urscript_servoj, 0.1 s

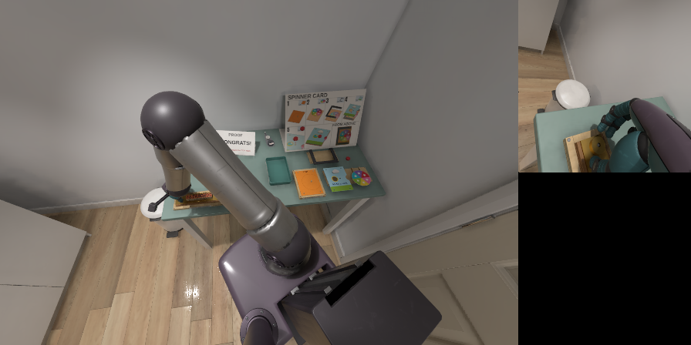R joints -26 44 3 112 29 -14 -23, 503 233 55, 0 -1 -100, 95 32 -1, 35, tips 15 22 124, 24 71 125, 6 71 125, -10 40 66, -22 39 60. Torso joints 717. Base. Head -32 56. Camera 2 118 790, 47 -30 -83, -53 -85 0
servoj([-0.4491, 0.7707, 0.0486, 1.9544, 0.5112, -0.2521, -0.3963])
rq_move(163)
set_thumb([0.015, 0.022, 0.124])
set_index([0.024, 0.071, 0.125])
set_middle([0.006, 0.071, 0.125])
set_ring([-0.010, 0.040, 0.066])
set_little([-0.022, 0.039, 0.060])
set_torso([0.717])
set_base([0.000, 0.000, 0.0000])
set_head([-0.5625, 0.9763])

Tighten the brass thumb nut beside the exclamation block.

servoj([-0.0505, 0.8298, 0.3961, 1.9234, 0.0252, -0.1587, -0.5014])
rq_move(164)
set_index([0.024, 0.072, 0.125])
set_little([-0.021, 0.039, 0.060])
set_base([0.000, 0.000, -0.0002])
